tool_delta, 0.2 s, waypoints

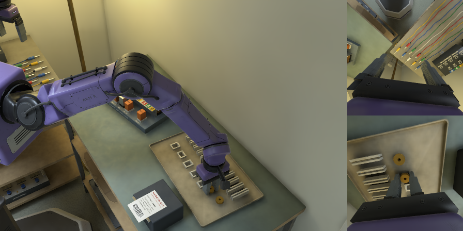R 124 997 692, 0 100 0, -88 0 -48, 25. L -628 752 1237, 0 100 0, -92 0 40, 94. Base. Camera 1018, 0 69 72, 100 0 0

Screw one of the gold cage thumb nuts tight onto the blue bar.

R499501496500500500488 L500500500 B500500500
